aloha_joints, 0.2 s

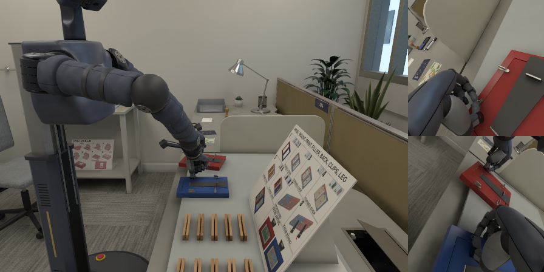R joints 84 15 -127 92 87 -15 -8, 438 48 47, 1 0 -100, 9 100 0, 0, tips 17 40 105, 19 55 106, 6 44 73, -10 40 65, -21 39 58. L joints 33 56 -69 118 17 -95 117, 421 313 49, 2 0 -100, -56 -83 -1, 0, tips 18 -38 105, 20 -52 106, 6 -43 69, -10 -40 62, -21 -40 56. Torso joints 727. Base. Camera 600 -991 541, -11 95 -29, 99 11 -1
[0.574, 0.982, -1.213, 2.054, 0.288, -1.665, 2.051, 0.00, 0.018, -0.038, 0.105, 0.020, -0.052, 0.106, 0.006, -0.043, 0.069, -0.010, -0.040, 0.062, -0.021, -0.040, 0.056, 1.472, 0.261, -2.215, 1.607, 1.525, -0.264, -0.147, 0.00, 0.017, 0.040, 0.105, 0.019, 0.055, 0.106, 0.006, 0.044, 0.073, -0.010, 0.040, 0.065, -0.021, 0.039, 0.058, 0.727, 0.000, 0.000, 0.000]

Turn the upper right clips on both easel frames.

[0.585, 1.126, -1.304, 2.098, 0.209, -1.305, 1.754, 0.00, 0.021, -0.059, 0.091, 0.023, -0.034, 0.093, 0.006, -0.043, 0.066, -0.010, -0.040, 0.059, -0.021, -0.040, 0.054, 1.394, 0.316, -2.123, 1.654, 1.107, -0.356, 0.290, 0.00, 0.021, 0.062, 0.090, 0.024, 0.035, 0.093, 0.006, 0.044, 0.070, -0.010, 0.040, 0.062, -0.021, 0.039, 0.056, 0.725, 0.000, 0.000, 0.000]
